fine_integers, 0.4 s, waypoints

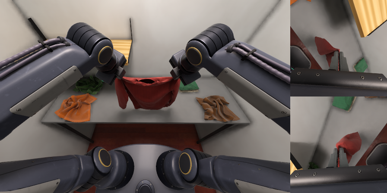R 387 -138 1181, 55 0 -83, -72 -51 -48, 4. L 388 116 1182, 55 -1 -84, 71 -52 47, 2. Base. Head 0 52. Camera 46 0 1469, 61 0 -79, 0 -100 0
38687,-13758,118100,-23954,13727,-7220,419,38834,11590,118187,24064,13563,7170,210,0,0,0,-4,9082

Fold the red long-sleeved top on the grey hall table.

35810,-13713,117706,-24760,13831,-6308,654,35921,11819,117765,24793,13671,6328,0,6,-11,1,23,9064
